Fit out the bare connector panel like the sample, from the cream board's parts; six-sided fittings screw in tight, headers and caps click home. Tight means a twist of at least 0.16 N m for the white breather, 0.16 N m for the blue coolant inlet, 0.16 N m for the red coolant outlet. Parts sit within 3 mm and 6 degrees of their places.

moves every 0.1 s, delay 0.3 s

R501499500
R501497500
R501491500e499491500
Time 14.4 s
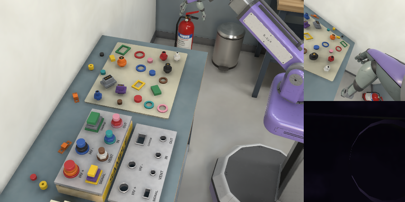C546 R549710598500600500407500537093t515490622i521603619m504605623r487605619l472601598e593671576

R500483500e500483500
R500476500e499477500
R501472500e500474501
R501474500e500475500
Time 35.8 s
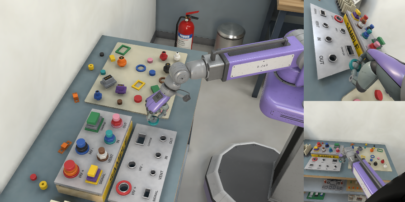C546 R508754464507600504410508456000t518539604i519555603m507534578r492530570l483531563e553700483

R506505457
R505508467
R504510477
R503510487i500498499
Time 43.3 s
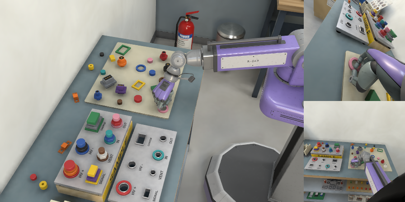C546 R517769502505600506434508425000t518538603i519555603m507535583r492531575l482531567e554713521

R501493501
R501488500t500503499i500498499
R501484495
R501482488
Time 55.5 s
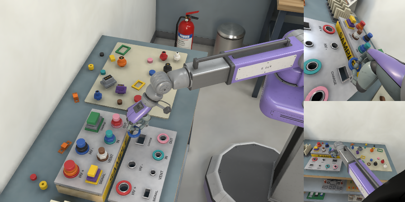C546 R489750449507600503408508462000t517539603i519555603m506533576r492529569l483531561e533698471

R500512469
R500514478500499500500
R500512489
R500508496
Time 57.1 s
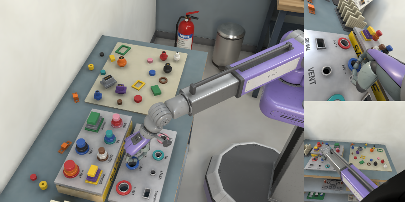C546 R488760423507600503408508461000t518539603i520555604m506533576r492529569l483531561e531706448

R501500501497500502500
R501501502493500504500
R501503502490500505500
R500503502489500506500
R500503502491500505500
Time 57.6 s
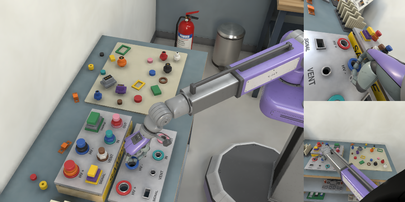C546 R488760423505600499408504460000t518539603i520555604m506533576r492529569l483531561e532707450

R501502502
R501502501498500501500
R501501500
R501502501
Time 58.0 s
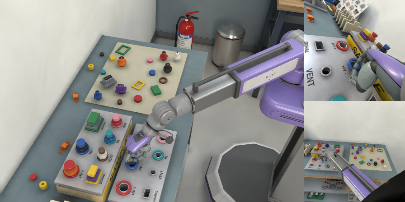C546 R488762423499599488408494461000t518539603i520555604m506533576r492529569l483531561e535711455

R501503501
R500503501
hold
R501499500
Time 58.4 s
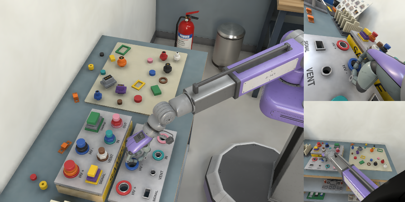C546 R488763423498599487408493461000t518539603i520555604m506533576r492529569l483531561e535712455

hold
hold
Rt500501500i500498499r500500499
R501498501t499500500i500501500r500501500
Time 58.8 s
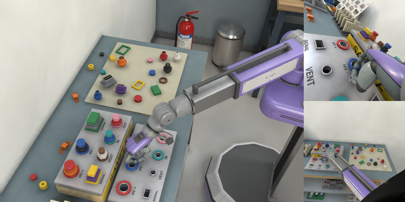C546 R488764423498599487408493461000t518539603i520555604m506533576r492529569l483531561e535713455

Rt500499500r499500500
R500498501r500499500
Rt500497500i499504501m500501503r500500502l500500502
Rt500494501i499506501m500500505r500501503
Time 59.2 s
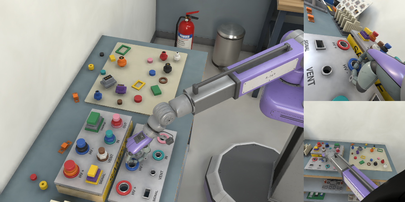C546 R488763423498599487408493461000t517538603i520555604m506533576r492530569l483531561e535713455

Rt500496501m500502507l499500502
Rt500499500m500502507r499501503l499501507
Rm500502504r499501503
Rm500501503r500501504l500502506
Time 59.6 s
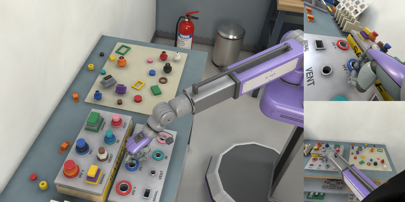C546 R488763423498599487408493461000t517534604i519560605m507533580r492530572l483530563e535713455

R501497501m500501502l500501502
R501490501r500500502l500501502
R501482503
R500473510501502500500
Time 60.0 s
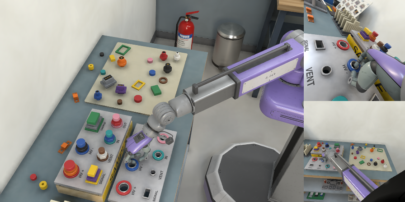C546 R488763423498599487408493461000t517534604i519562605m507536585r492531577l482532569e535713455

R499468521501503500500
R497468538501505499500
R495473554501508499500
R494479564501510499500
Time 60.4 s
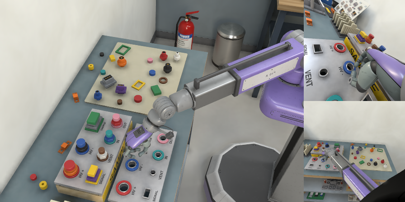C546 R487755425498599488408494462000t517534604i519562605m507536586r491531578l482532570e535707456

R493485568502510499500
R493491569502510499500
R493495570502510499500
R493497571502510499500
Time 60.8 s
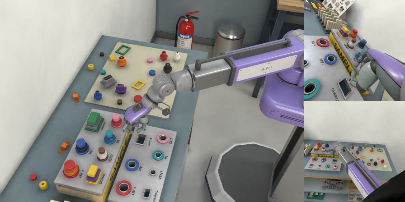C546 R485745448498599489404495473000t517534604i519562605m507536586r491531578l482532570e536697471

R493499571502510498500
R493501571502511498500
R493502570502511499500
R494503570503510499500
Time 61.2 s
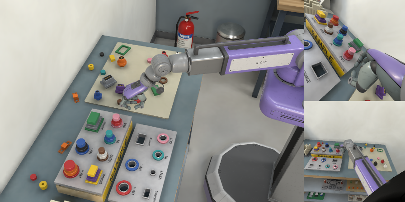C546 R481743480499600491401498488000t517534604i519562605m507536586r491531578l482532570e534695496

R493504571503510498500
R493506570502510498500
R493507570502510498500
R493507570502510499500
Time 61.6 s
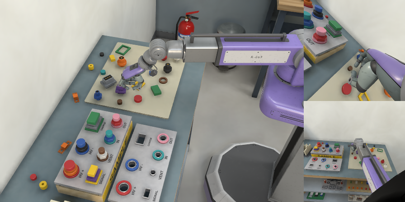C546 R478744506500600493400500501000t517534604i519562605m507536586r491531578l482532570e532695511

R493508571502511499500
R493509569501511498500
R493510570501510498500
R493511570502510498500
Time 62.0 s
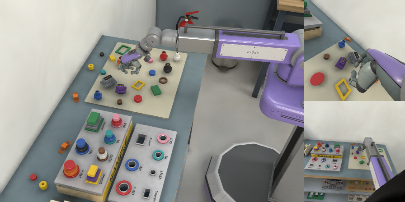C546 R475747535502600495401502516000t517534604i519562605m507536586r491531578l482532570e528696531

R494512569502510499500
R493513568502510499500
R493515567501510498500
R494516561501509498500
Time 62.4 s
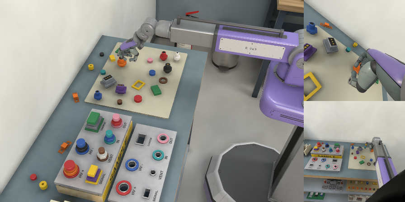C546 R472752564504600496405505530000t517534604i519562605m507536586r491531578l482532570e522700552

R495515553501508499500
R496514543501507499500
R498513532501505499500
R499511518
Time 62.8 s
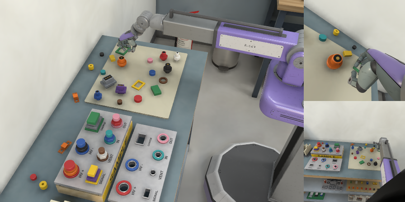C546 R469759593506600496410508544000t517534604i519562605m507536586r491531578l482532570e515706576

R500508508501501500500
R501504502
hold
hold
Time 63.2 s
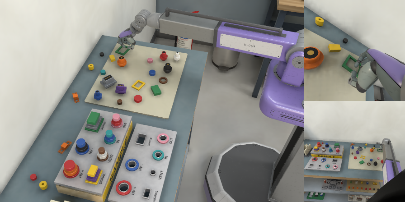C546 R467764602507600496413508548000t517534604i519562605m507536586r491531578l482532570e513709583

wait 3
R501498499
hold
hold
R501500500
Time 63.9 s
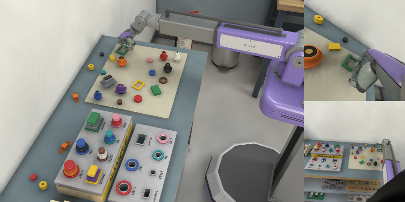C546 R468765602507600496413508548000t517534604i519562605m507536586r491531578l482532570e513711583

R501502500
R501505500
R501507500
R501508501t500502500i500498499
R502506501t500505501i500495499
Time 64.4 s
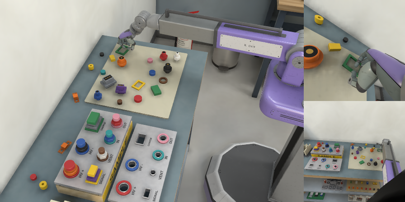C546 R467766602507600496413508548000t517534604i519562605m507536586r491531578l482532570e513711583

R502503500t500505500
R501501500i501495499
Rt500501500i500498499
R501499500t500499499m500500499r500500499l501500500
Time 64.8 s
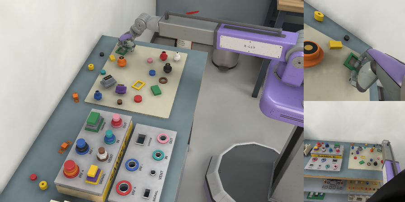C546 R467769602507600496413508548000t517536604i519560604m507536586r491531578l482532570e513714583

Rt501500498i501498498m500498496r500499496l501499497
Rt501502498i501496498l502499496
Rm500498496r500499496
Rt500503499m500498496r500499496l501499496
R501498500t500503499m500499496r500499496
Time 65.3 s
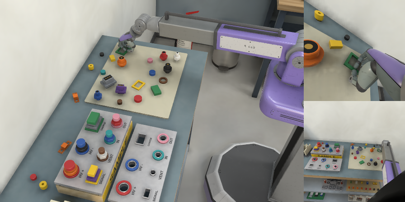C546 R467769602507600496413508548000t518537603i520556603m507535584r492531576l482532568e513714583

R501497500m500499496r500499496l501500497
R501492500t500504498m500500497r500499496
R502486499
R502478495
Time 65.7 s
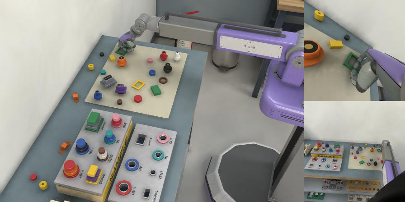C546 R467769602507600496413508548000t518538604i520555603m507533580r492530573l483530564e513714583

R503473489
R505471476500499501500
R508473463500498500500
R510476455500498500500
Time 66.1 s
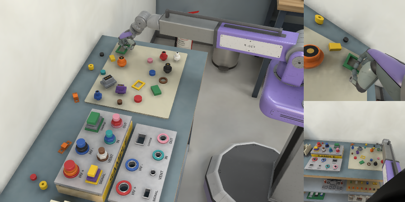C546 R468764601507600496413508548000t518538604i520555603m507533577r492529570l483531562e513710582

R510480452500498500500
R510484450499497500500
R511486449499497500500
R511488448500497500500
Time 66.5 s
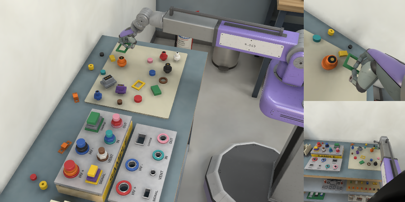C546 R471752585507600497412507546000t517538604i520555603m507533577r492529570l483531562e518699566

R511490449500498500500
R511491449499497500500
R511492448499497500500
R511493448499497500500
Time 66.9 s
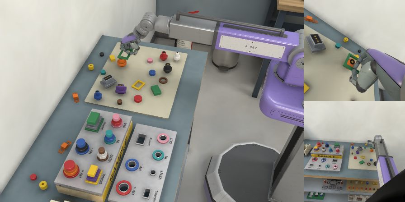C546 R474748566507600497410507543000t517538604i520555603m507533577r492529570l483531562e522696552

R510495448
R510496448500498500500
R511496448500497500500
R511496448499497499500
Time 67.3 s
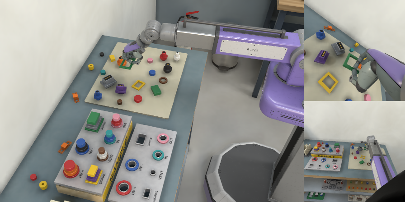C546 R479745545507600497408507540000t517538604i520555603m507533577r492529570l483531562e527693535

R511497449499497499500
R511498449499497500500
R511499449499497500500
R511500448499497500500
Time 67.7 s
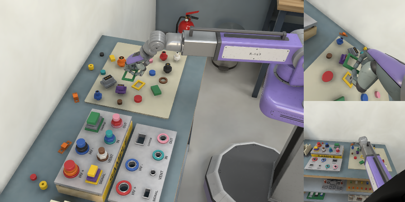C546 R483743522507600498407507536000t517538604i520555603m507533577r492529570l483531562e532692517

R510501448
R510503448500498500500
R510504449500497500500
R511505449499497500500
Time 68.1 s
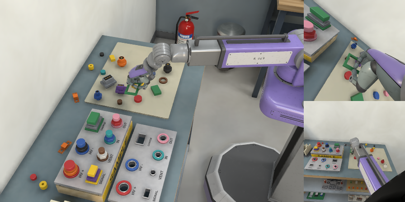C546 R487743501507600498406508533000t517538604i520555603m507533577r492529570l483531562e536692500

R511507450499497500500
R511510450
R510512451499498500500
R509514455499497500500
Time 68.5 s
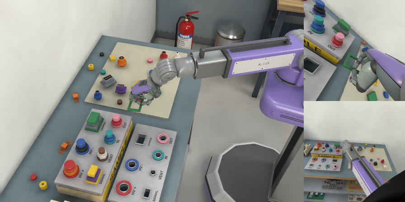C546 R492746476507600498405507529000t517538604i520555603m507533577r492529570l483531562e541695478

R507517463
R506519473
R504518483500499500500
R502514492
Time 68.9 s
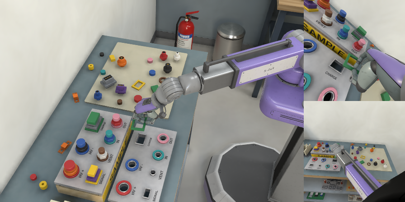C546 R496752456507600498404507525000t517538604i520555603m507533577r492529570l483531562e543700463

R501509497
R501504501499500500500
hold
hold
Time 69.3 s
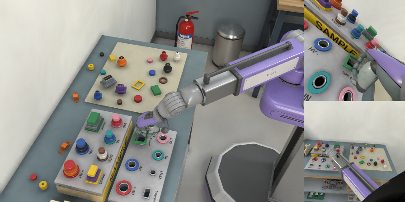C546 R497758449507600499403507525000t517538604i520555603m507533577r492529570l483531562e543704459

hold
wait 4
R500500502499501501500
R500502502497503503500
R501504501495505505500
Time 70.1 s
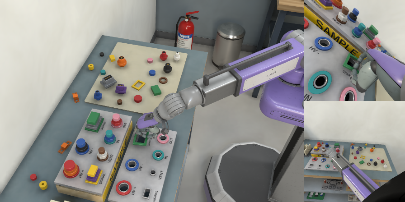C546 R497760449507600498403508525000t517538604i520555603m507533577r492529570l483531562e544706459

R501504501495506505500
R501503501496505504500
R500502501
R500502501
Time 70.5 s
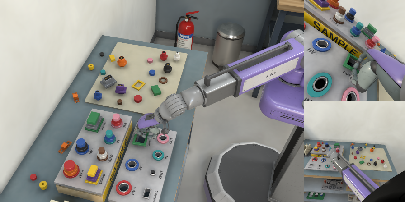C546 R497761450503600493404505529000t517538604i520555603m507533577r492529570l483531562e545707460

R501502501
R501502501
R501503500
hold
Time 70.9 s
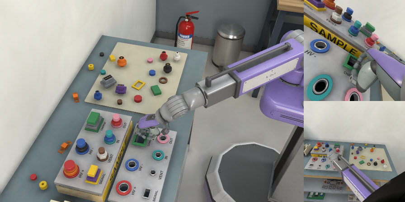C546 R496762450500600491405503532000t517538604i520555603m507533577r492529570l483531562e546709461

R501501501
hold
hold
hold
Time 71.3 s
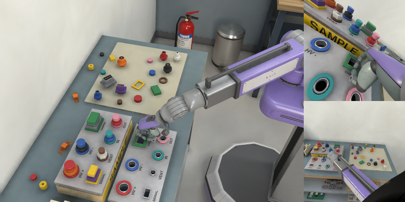C546 R497764449500600491405503532000t517538604i520555603m507533577r492529570l483531562e547710460

R500498500t501502499i500499500m500500499r500500499
Rt501500500i500499500m500500499r500500499
R501498501t500499500i500501500m500500501r499500500
R501498501m500500501r499500500
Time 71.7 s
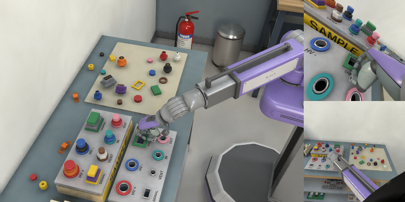C546 R497764450500600491405503532000t517538604i520555603m507533577r492529570l483531562e547710461

Rt500498500i500502500r500500499
Rt500495500i499506501m500501503r500501503l500500502
Rt500496500m500502507r500502504l500500504
Rt500498500m500502508r500502505l500500505
